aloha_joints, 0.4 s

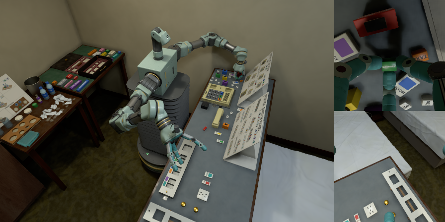R joints 151 83 -111 89 -143 91 -58, 485 -683 437, 76 -43 -49, -64 -63 -44, 142, tips 0 -82 147, 71 41 147, -71 41 147. L joints 89 62 -100 80 -117 95 -6, 511 474 23, 0 0 -100, 100 9 0, 14, tips 0 17 146, 15 -10 146, -8 -5 143. Torso joints 295. Base. Camera 641 -1115 1182, -33 62 -71, 91 41 -6
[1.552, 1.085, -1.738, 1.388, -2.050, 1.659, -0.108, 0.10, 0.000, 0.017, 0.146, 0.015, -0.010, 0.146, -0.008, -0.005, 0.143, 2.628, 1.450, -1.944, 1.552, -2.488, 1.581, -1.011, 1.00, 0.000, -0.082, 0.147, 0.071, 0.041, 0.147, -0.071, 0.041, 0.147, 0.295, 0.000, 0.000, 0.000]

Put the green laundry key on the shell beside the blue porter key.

[1.707, 1.079, -1.751, 1.619, -2.086, 1.818, -0.213, 0.00, 0.000, 0.010, 0.143, 0.009, -0.001, 0.142, -0.007, -0.005, 0.142, 2.627, 1.450, -1.945, 1.551, -2.487, 1.580, -1.011, 1.00, 0.000, -0.082, 0.147, 0.071, 0.041, 0.147, -0.071, 0.041, 0.147, 0.295, 0.000, 0.000, 0.000]
